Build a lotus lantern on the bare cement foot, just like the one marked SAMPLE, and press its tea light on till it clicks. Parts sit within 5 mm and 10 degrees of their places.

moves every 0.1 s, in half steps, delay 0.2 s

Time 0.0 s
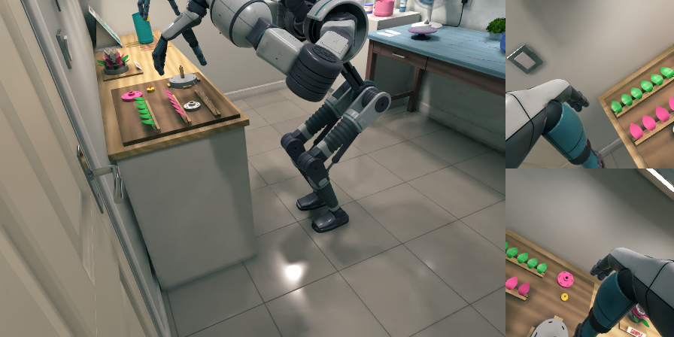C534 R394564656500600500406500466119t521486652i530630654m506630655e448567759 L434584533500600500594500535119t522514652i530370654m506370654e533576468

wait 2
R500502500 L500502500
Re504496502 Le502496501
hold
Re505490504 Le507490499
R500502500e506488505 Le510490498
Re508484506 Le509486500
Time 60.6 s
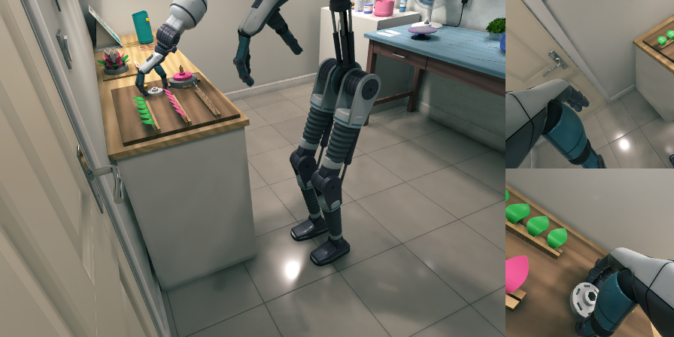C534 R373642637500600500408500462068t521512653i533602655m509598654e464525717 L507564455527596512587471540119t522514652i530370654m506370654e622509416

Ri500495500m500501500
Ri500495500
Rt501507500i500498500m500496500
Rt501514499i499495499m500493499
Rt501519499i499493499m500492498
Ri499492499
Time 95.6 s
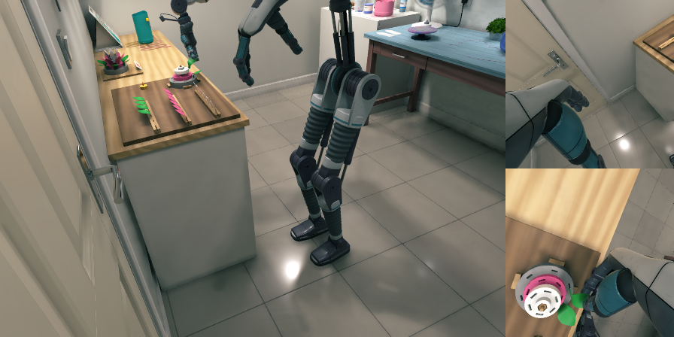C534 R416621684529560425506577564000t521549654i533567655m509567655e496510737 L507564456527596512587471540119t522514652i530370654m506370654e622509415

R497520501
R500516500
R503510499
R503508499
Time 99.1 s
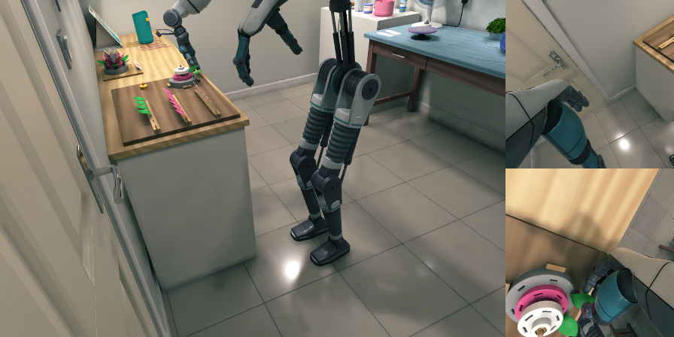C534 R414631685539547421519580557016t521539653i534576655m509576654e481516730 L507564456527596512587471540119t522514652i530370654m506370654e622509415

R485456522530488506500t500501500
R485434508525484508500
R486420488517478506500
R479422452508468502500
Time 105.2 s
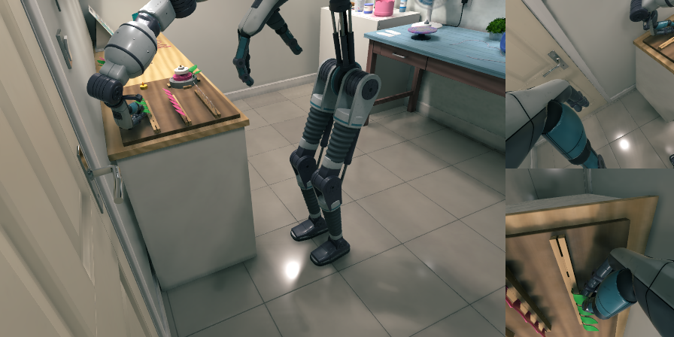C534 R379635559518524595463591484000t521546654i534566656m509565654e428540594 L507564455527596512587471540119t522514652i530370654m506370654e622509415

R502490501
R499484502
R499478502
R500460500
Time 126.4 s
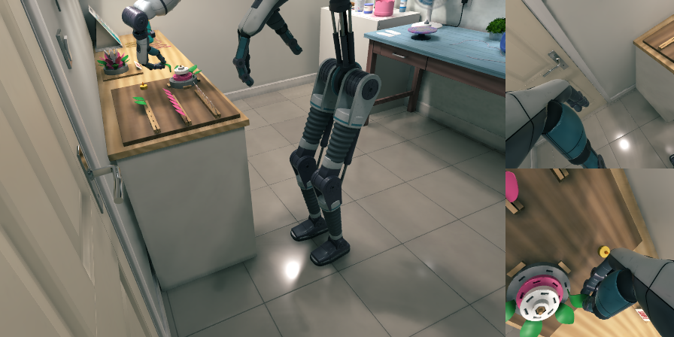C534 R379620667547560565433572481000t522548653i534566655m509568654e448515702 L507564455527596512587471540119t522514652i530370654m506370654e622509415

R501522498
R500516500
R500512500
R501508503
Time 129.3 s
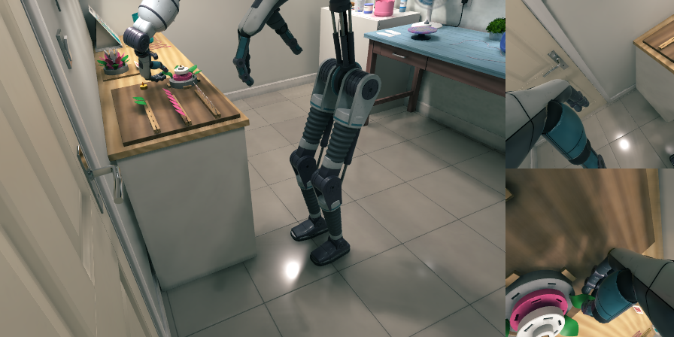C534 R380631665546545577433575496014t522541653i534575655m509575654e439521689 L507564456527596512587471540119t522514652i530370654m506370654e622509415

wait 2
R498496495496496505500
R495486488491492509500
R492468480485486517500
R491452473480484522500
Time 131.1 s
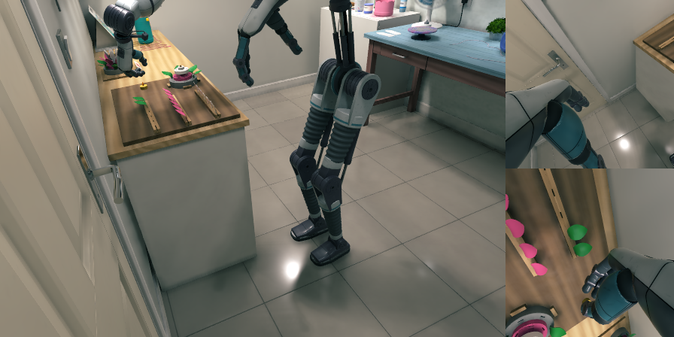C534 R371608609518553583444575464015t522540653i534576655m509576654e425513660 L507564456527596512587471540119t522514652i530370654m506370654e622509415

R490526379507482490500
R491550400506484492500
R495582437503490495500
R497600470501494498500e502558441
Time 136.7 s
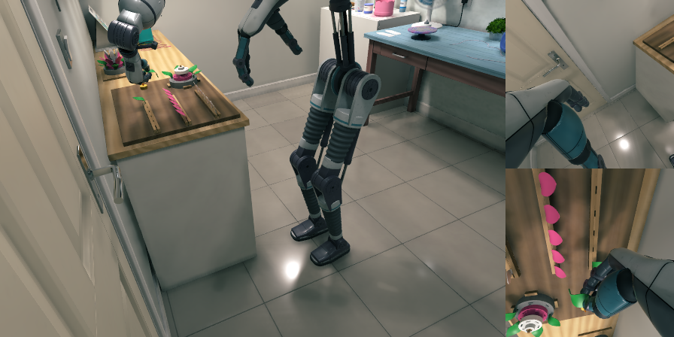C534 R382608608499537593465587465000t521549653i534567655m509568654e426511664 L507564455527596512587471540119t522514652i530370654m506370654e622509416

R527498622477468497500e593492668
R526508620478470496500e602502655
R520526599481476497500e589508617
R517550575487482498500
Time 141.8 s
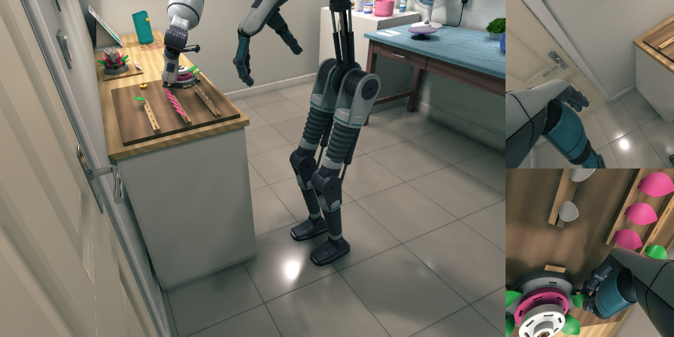C534 R391631645463544581473579445000t521547653i534567655m509569654e446518700 L507564455527596512587471540119t522514652i530370654m506370654e622509416

Rt500495500i500505500m500505500
Rt501493500i500508500m500507501
hold
Ri500504500
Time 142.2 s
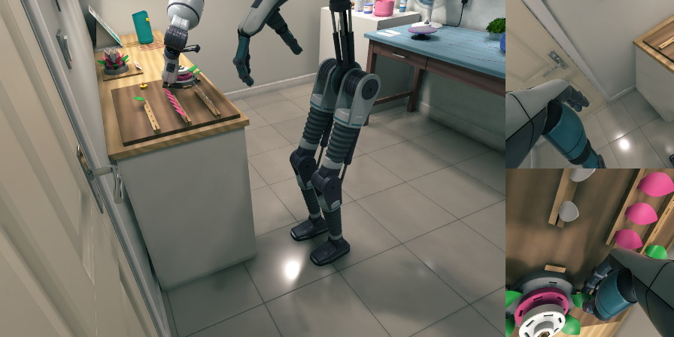C534 R391631645463544581473579445010t521543653i534572655m509574654e446518700 L507564456527596512587471540119t522514652i530370654m506370654e622509416

Rt500499500
hold
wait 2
R502496496494496499500
R507488490487494498500
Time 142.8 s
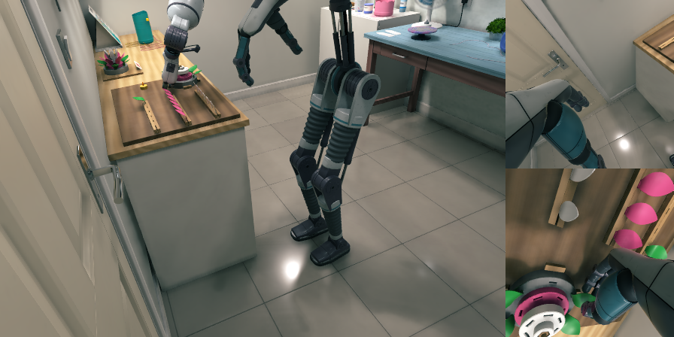C534 R391631645463544581473579445016t521540653i534576655m509576655e446518700 L507564456527596512587471540119t522514652i530370654m506370654e622509416

R512472484478490496500
R514458476471486495500
R510434476474488494500
R501416471482496496500
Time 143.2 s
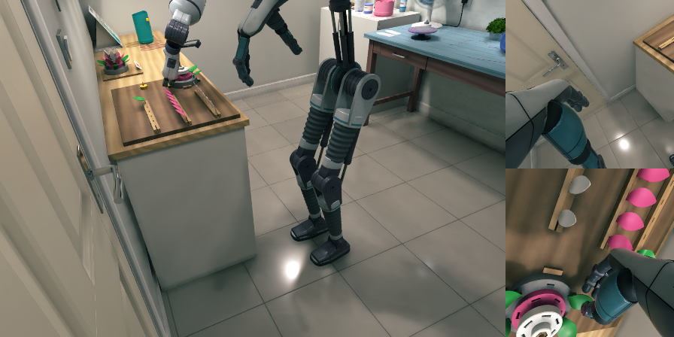C534 R393627641459556572479571432016t521540653i534576655m509576655e453515708 L506564455527596512587471540119t522514652i530370654m506370654e622509416

R480416455495508497500e485472486
R460432431506518496500e438476436
R438458407513528495500e406498392
R431480391514534494500
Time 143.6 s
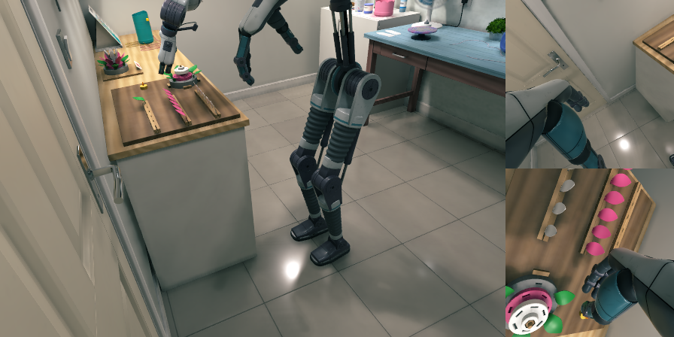C534 R390611632462561569478567429016t521540653i534576655m509576655e452510707 L507564456527596512587471540119t522514652i530370654m506370654e622509416

R428498384515536492500
R428500384517536493500
R428502384515536492500e422514324
R430506388514534494500e439518325
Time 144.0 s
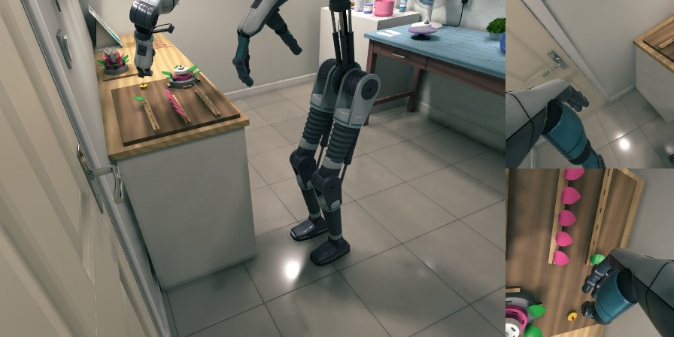C534 R376609610485555582466575444016t521540653i534576655m509576655e431513676 L506564455527596512587470540119t522514652i530370654m506370654e622509415

R440528404512528495500e459532344
R452554425509522495500e478548369
R470584456504512497500e493558405
R486598482502504501500e502558441
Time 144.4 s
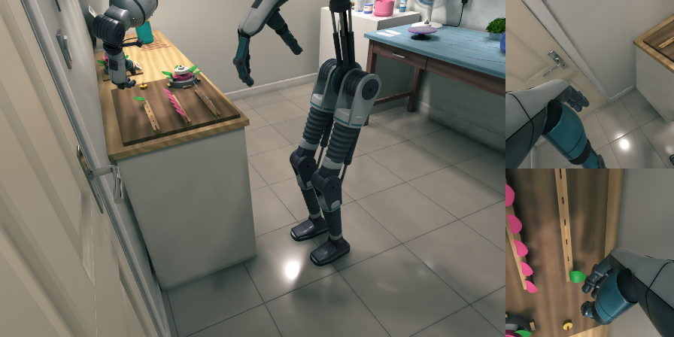C534 R364614590506547588460582459016t521540653i534576655m509576655e421519642 L507564455527596512587471540119t522514652i530370654m506370654e622509415

R496584500501500503500e504546469
R500562504
R499530502
R500510500
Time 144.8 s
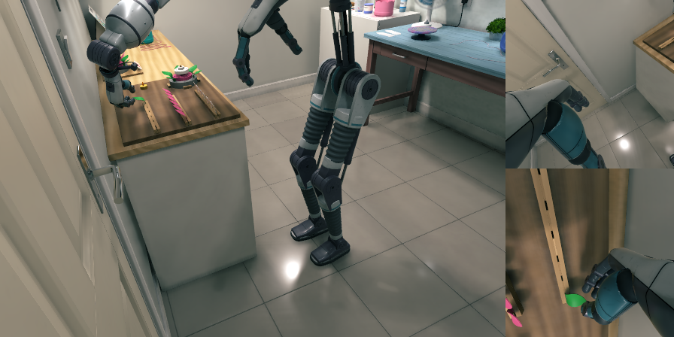C534 R363630588509546588459583461016t521540653i534576655m509576655e422530633 L507564456527596512587471540119t522514652i530370654m506370654e622509415

hold
hold
hold
hold
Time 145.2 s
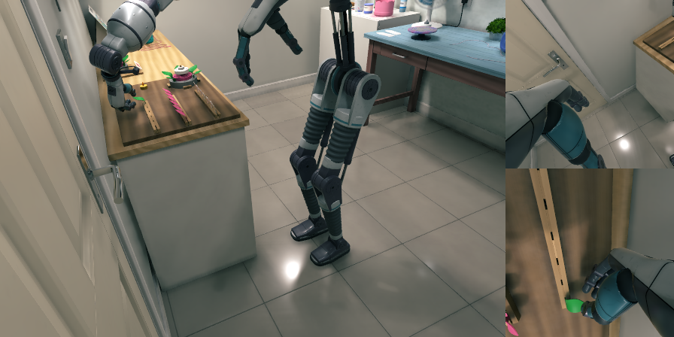C534 R363632588508546588459582461016t521540653i534576655m509576655e422530633 L507564455527596512587471540119t522514652i530370654m506370654e622509416

R500502504504502497500
R502504510509504495500
R503510517516506495500
R503514521521506493500
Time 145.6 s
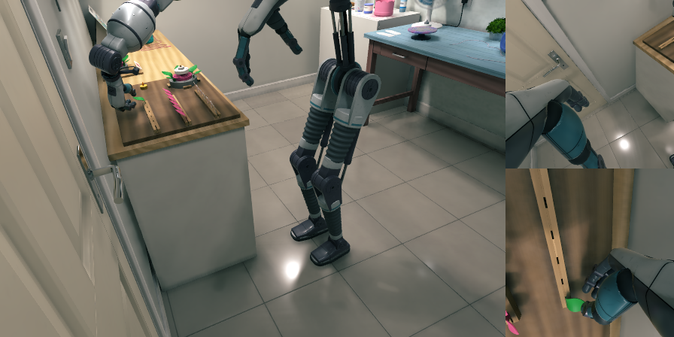C534 R363632589510544589459584463016t521540653i534576655m509576655e422531631 L507564456527596512587471540119t522514652i530370654m506370654e622509416

R502516523524508492500
R501514521523508494500
R502510514517506497500
R502506510510502498500
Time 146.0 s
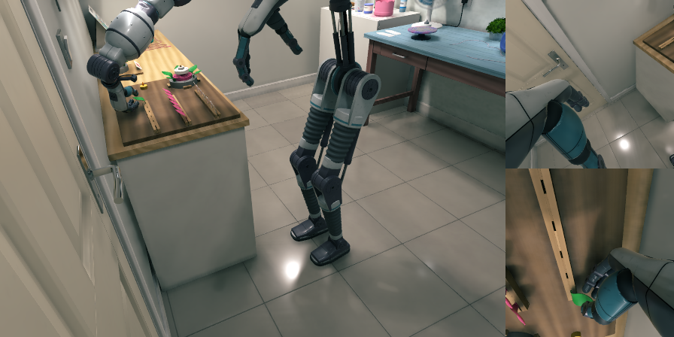C534 R364634594517529594462590479016t521540653i534576655m509576655e423536623 L507564455527596512587471540119t522514652i530370654m506370654e622509415

hold
R500500500503500499500
hold
R500502500t500504500i500495500m500496500
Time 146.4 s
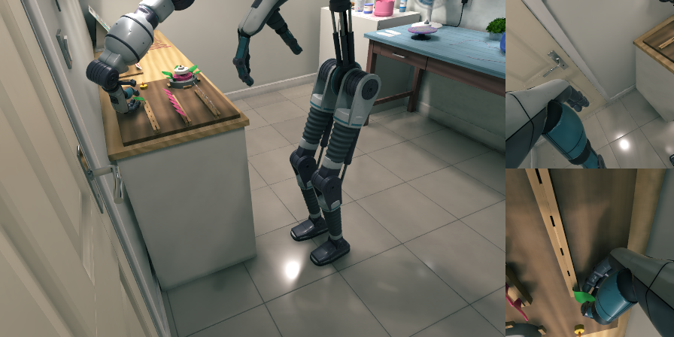C534 R364634595519524595463592484016t521540653i534576655m509576655e424538620 L507564456527596512587471540119t522514652i530370654m506370654e622509415

Rt500505500i500494500m500495500
Rt500505500i499493500m500494500
Rt500505500i499493500m500494500
Rt500505500i500493500m500494500
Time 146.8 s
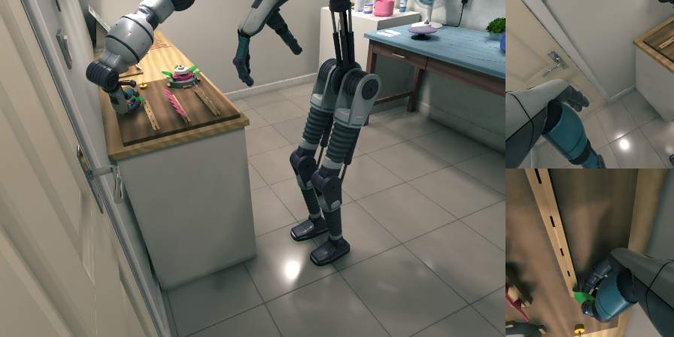C534 R364635595519524595463592484007t521544653i534571655m509571655e424538620 L507564455527596512587471540119t522514652i530370654m506370654e622509415

Rt500505500i500495499m500495500
Rt500503499m500499499
Rt501506497i499496497m500499498
Ri499496498
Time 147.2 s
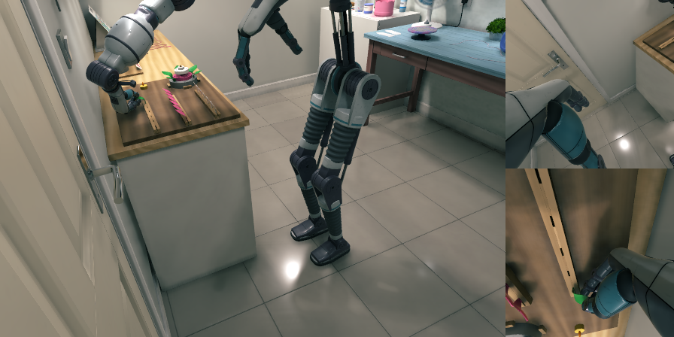C534 R364635595519524595463592484000t521546654i534567656m509566655e424538620 L507564455527596512587471540119t522514652i530370654m506370654e622509416

Rt501508498i499494498m500497499
Rt501507499
R500498500
R500494500
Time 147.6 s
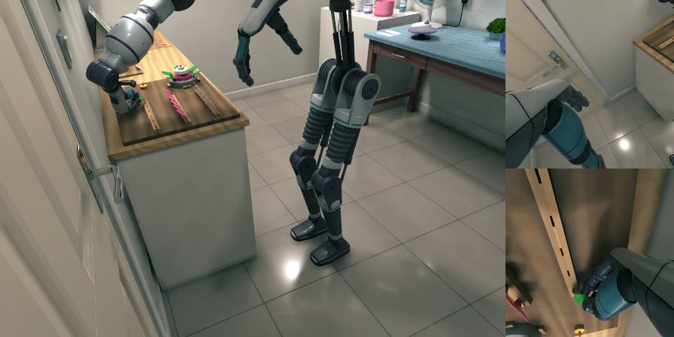C534 R364635595519524595463592484000t521547653i535566655m509566654e424538620 L507564456527596512587471540119t522514652i530370654m506370654e622509416

R500488500
R500482500
R502470501
R502452501500500500500e491464518
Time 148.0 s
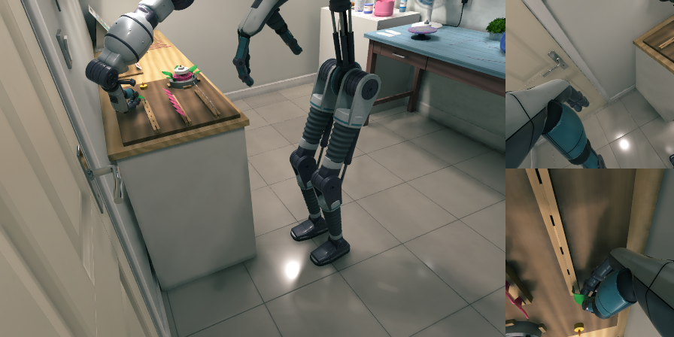C534 R364632595519524595463592484000t522547654i535566655m509566654e423537621 L506564455527596512587471540119t522514652i530370654m506370654e622509416

R513438506
R531432513
R545442518
R542454518
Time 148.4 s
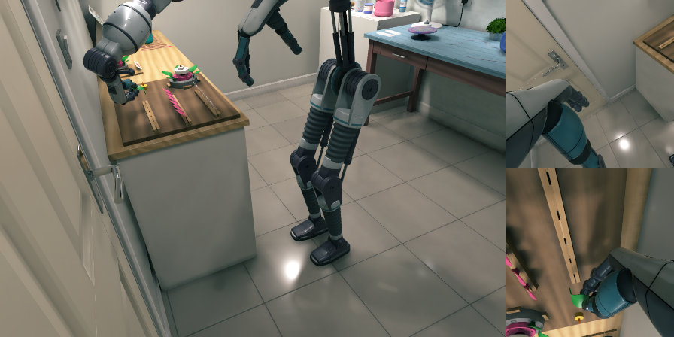C534 R367621596518524595463591484000t522548654i534565655m509566654e421528629 L506564455527596512587471540119t522514652i530370654m506370654e622509416

R530474512
R513490504
hold
R498500499
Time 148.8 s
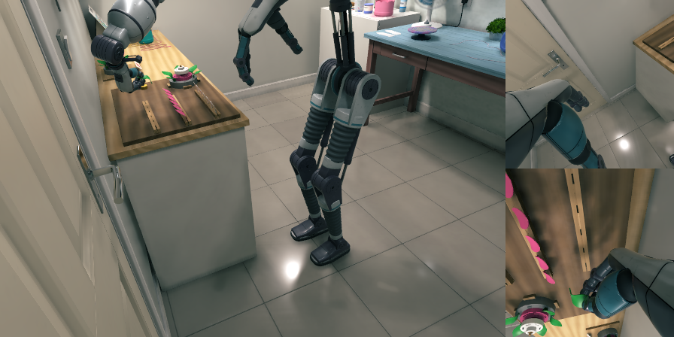C534 R373614599518524595463591484000t522548654i534565655m509566654e421523637 L507564456527596512587471540119t522514652i530370654m506370654e622509416

hold
R506494505500496500500
R515484514497488501500e502474532
R529474528493472501500
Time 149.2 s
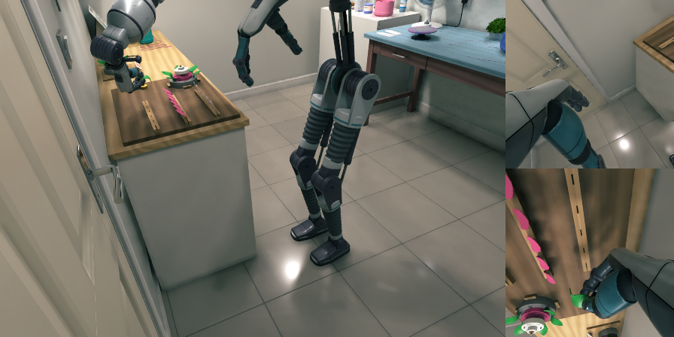C534 R373614599518524595463592484000t522548654i534565655m509566654e421523637 L506564455527596512587471540119t522514652i530370654m506370654e622509415

R543470543491456500500
R559476558489444499500
R564484565487440498500
R565492567487438496500e549466642
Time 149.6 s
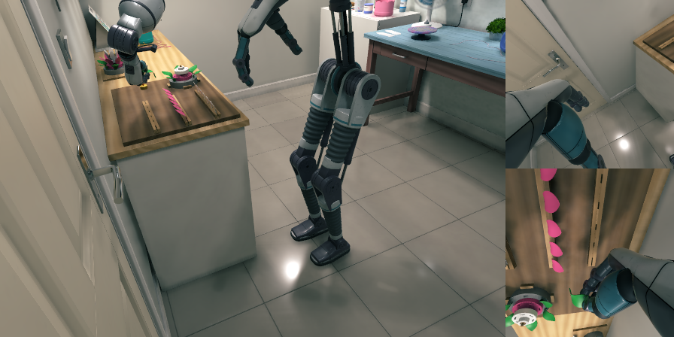C534 R380609607489530595470590469000t522548654i534565655m509566654e424514656 L507564455527596512587471540119t522514652i530370654m506370654e622509416

R565498567487436494500e559474643
R564498569487436494500e574482648
R563500571488436492500t502508497m500498499e592492652
R561496570491438491500e608498649
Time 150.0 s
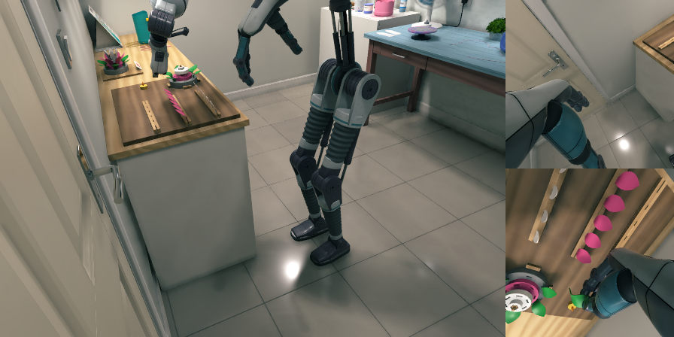C534 R392609620450539577492587451000t522548654i534565655m509566654e436509687 L507564455527596512587470540119t522514652i530370654m506370654e622509416

R559498571491440491500e623504640
R555502569494442490500e632504631
R551504565495442488500
R547510559496444489500
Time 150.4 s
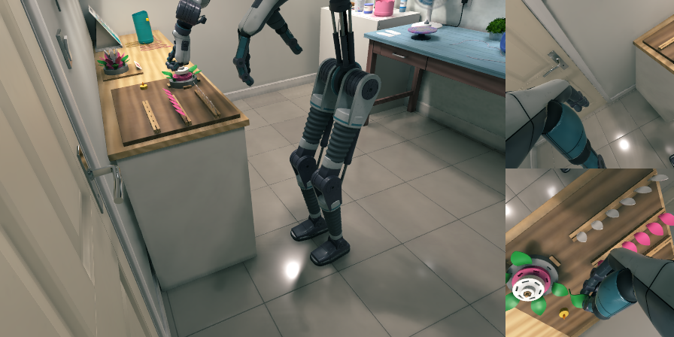C534 R404608633425548545520583447000t522548653i534565655m510566654e461509716 L507564456527596512587471540119t522514652i530370654m506370654e622509416

R541532553495452491500
R530550544496462494500
R517556528500478496500
R507548512501490498500
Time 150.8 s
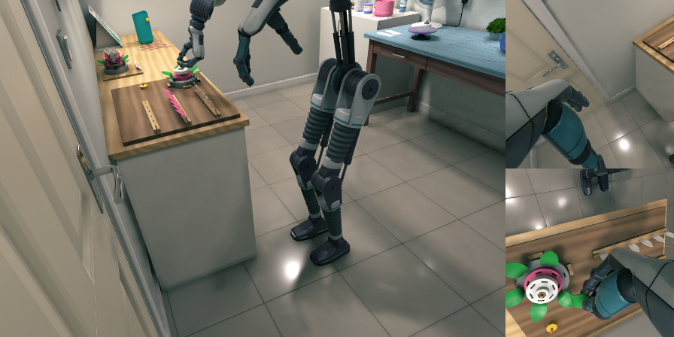C534 R412614643417554516543579456000t522548653i534565655m510566654e487515733 L507564456527596512587471540119t522514652i530370654m506370654e622509416

R499530502501496498500
R498510499
hold
hold
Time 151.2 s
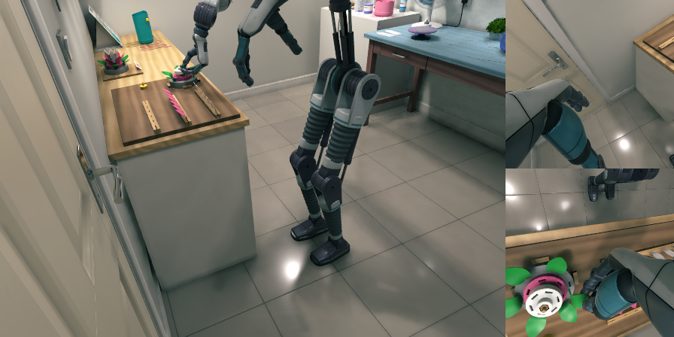C534 R413621644417555512546579458000t522548653i534565655m510566654e487515733 L506564455527596512587471540119t522514652i530370654m506370654e622509415

hold
hold
R496510498497500496500
R495520496495502493500
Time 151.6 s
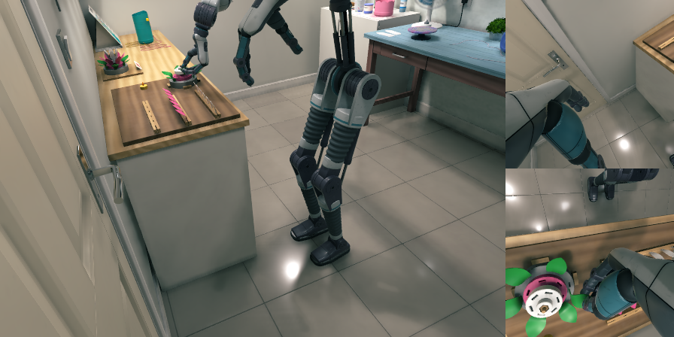C534 R413621644417555512546579458000t522548653i534565655m510566654e487515733 L507564456527596512587471540119t522514652i530370654m506370654e622509416

R497524496495502493500
R500520500
R502514501
R500510500
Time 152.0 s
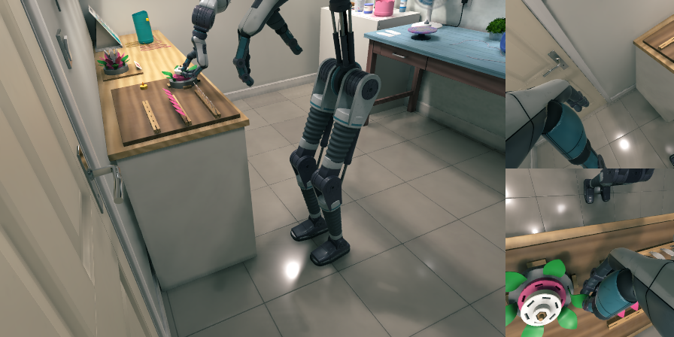C534 R413625644419558511548575456000t522548653i534565655m510566654e484515732 L506564455527596512587471540119t522514652i530370654m506370654e622509415

R498508499
R496508498
R496506498
R496506500499500502500
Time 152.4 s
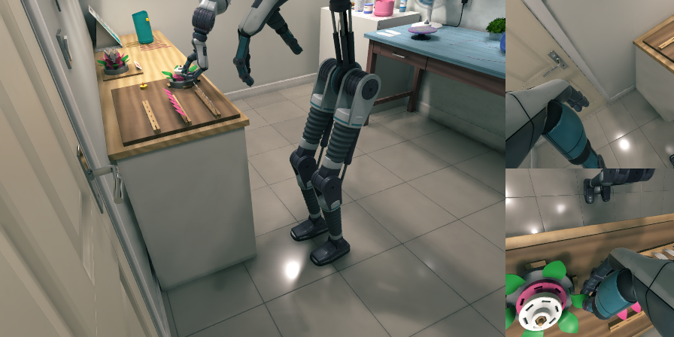C534 R412627643419558511548575456000t522548653i534565655m510566654e483515731 L507564456527596512587471540119t522514652i530370654m506370654e622509415

R503508504497500510500
R509510504494500517500
R513512506492500521500
R513516506493500519500
